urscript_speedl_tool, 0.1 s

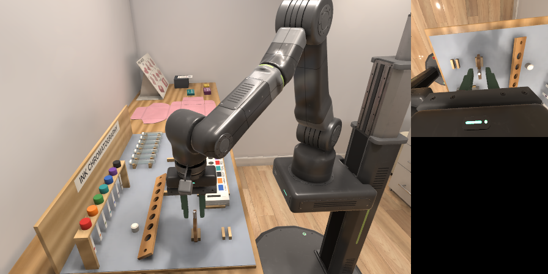R -41 440 458, 0 100 0, -100 0 -3, 28. Base. Camera 539, -1 46 89, 100 3 0

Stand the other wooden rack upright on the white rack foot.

speedl(in_tool([-0.004, 0.000, 0.078, 0.00, 0.00, 0.00]), a=5)
rq_move(190)
set_base([0.000, 0.000, 0.00])
